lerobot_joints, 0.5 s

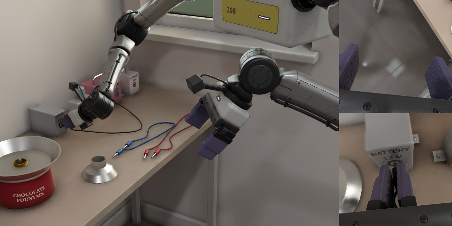R joints 18 55 -61 89 -6 -83 -56, 411 -526 59, 33 -78 -53, -92 -39 0, 9. L joints 23 50 -22 124 -120 77 19, 480 255 333, 46 -40 -79, -46 -87 18, 94. Torso joints 468. Base. Camera 1054 904 769, -55 -73 -41, -79 61 -2
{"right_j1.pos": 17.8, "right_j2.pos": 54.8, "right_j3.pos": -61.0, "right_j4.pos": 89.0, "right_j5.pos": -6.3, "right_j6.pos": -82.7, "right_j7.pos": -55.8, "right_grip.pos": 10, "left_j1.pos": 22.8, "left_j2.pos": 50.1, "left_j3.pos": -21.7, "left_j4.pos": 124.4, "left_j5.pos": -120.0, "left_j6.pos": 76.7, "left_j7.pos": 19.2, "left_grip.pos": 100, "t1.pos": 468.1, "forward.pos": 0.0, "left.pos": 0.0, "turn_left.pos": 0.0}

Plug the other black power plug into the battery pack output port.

{"right_j1.pos": 18.9, "right_j2.pos": 55.8, "right_j3.pos": -60.4, "right_j4.pos": 85.8, "right_j5.pos": -6.9, "right_j6.pos": -80.3, "right_j7.pos": -56.3, "right_grip.pos": 0, "left_j1.pos": 22.8, "left_j2.pos": 50.1, "left_j3.pos": -21.7, "left_j4.pos": 124.4, "left_j5.pos": -120.0, "left_j6.pos": 76.7, "left_j7.pos": 19.2, "left_grip.pos": 100, "t1.pos": 468.1, "forward.pos": -0.1, "left.pos": 0.3, "turn_left.pos": 0.0}
